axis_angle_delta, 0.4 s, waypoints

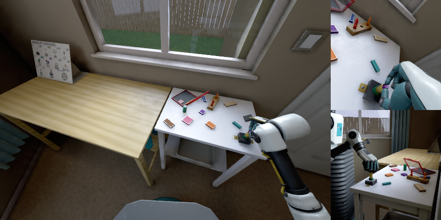R 477 -399 64, 0 0 -100, 92 -39 0, 2, tips 18 34 106, 19 59 108, 6 44 74, -10 40 66, -22 39 60. Base. Camera 146 0 564, 69 4 -73, 4 -100 -1

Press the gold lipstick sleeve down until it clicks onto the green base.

position: -0.1 0.0 -0.1; thumb: 0.0 0.0 0.0; index: -0.1 0.1 0.1; middle: 0.0 0.0 0.0; little: 0.0 0.0 0.0
base: 0.0 0.0 0.0
